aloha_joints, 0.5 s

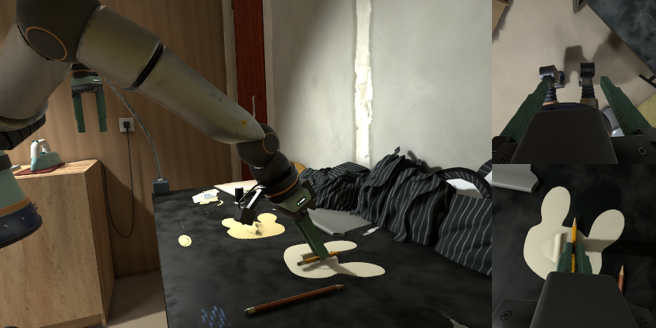R joints 34 115 -76 89 107 -25 16, 273 -719 23, 38 -32 -87, -64 -77 0, 5. L joints 114 0 -78 83 -67 103 -91, 342 -65 255, 0 0 -100, 0 -100 0, 80. Torso joints 212. Camera -241 -841 266, 88 45 -16, 44 -89 -5
[1.981, -0.008, -1.365, 1.456, -1.176, 1.802, -1.587, 1.00, 0.601, 2.007, -1.324, 1.551, 1.865, -0.445, 0.274, 0.07, 0.212]

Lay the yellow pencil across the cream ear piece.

[1.981, -0.008, -1.365, 1.455, -1.176, 1.802, -1.587, 1.00, 0.599, 2.000, -1.327, 1.547, 1.862, -0.440, 0.277, 0.00, 0.212]
